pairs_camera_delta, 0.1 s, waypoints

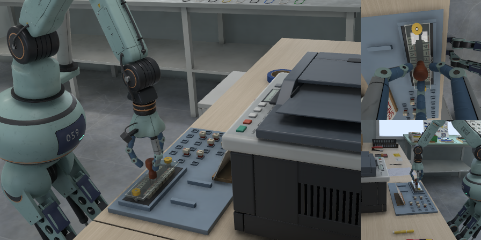R -79 112 1478, 8 91 42, -47 -34 82, 39, tips 0 -27 147, 25 14 147, -24 14 146. Base. Camera 811, -9 -90 -42

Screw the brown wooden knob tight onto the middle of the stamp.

position x=+0 y=-1 z=-1 rotation rx=+0.0 ry=+0.1 rz=+0.1 grip=-9 thumb thumb_x=+0 thumb_y=+5 thumb_z=+0 index index_x=-5 index_y=-3 index_z=+0 middle middle_x=+3 middle_y=-2 middle_z=+1 | base forward=+0 left=+0 turn_left=+0.0
